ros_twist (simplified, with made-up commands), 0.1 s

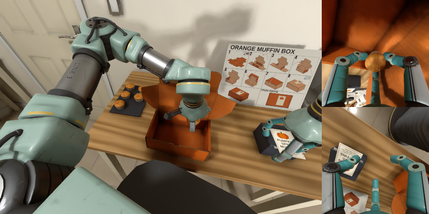R 446 -199 139, 1 0 -100, -26 96 0, 80, tips 0 -48 146, 41 24 147, -41 24 147. L 452 76 107, 34 -7 -94, 25 97 2, 42, tips 0 29 146, 24 -14 145, -27 -14 145. Base. Head 28 45. Camera 98 36 517, 62 33 -71, 46 -89 0

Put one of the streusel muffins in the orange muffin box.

right_twist: {linear: {x: 0.000, y: 0.000, z: 0.000}, angular: {x: 0.00, y: 0.00, z: 0.00}}
right_gripper: {position: 0.080}
right_thumb: {thumb_x: 0.000, thumb_y: 0.000, thumb_z: 0.000}
right_index: {index_x: 0.000, index_y: 0.000, index_z: 0.000}
right_middle: {middle_x: 0.000, middle_y: 0.000, middle_z: 0.000}
left_twist: {linear: {x: 0.000, y: 0.004, z: -0.120}, angular: {x: 0.00, y: 0.00, z: 0.00}}
left_gripper: {position: 0.028}
left_thumb: {thumb_x: 0.000, thumb_y: 0.000, thumb_z: 0.000}
left_index: {index_x: 0.000, index_y: 0.000, index_z: 0.000}
left_middle: {middle_x: 0.000, middle_y: 0.000, middle_z: 0.000}
cmd_vel: {linear: {x: 0.000, y: 0.000}, angular: {z: 0.00}}
head: {pan: 0.00, tilt: 0.00}
